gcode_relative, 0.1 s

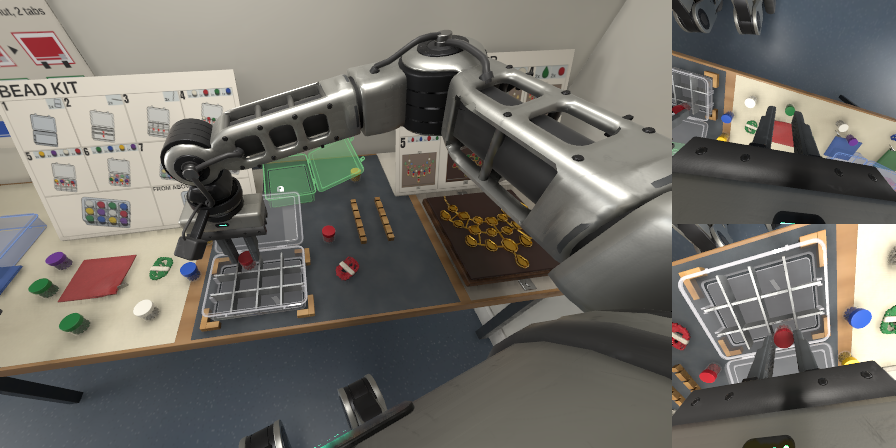R 412 20 55, 0 0 -100, 26 97 0, 27. L 350 283 173, 0 0 -100, 20 98 0, 24. Base. Head -23 49. Camera 112 -31 429, 61 -26 -75, -39 -92 0

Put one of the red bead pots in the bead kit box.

T1 G91 G1 X0.1 Y0.0 Z-2.9 A0.0 B0.0 C0.0 S21.5
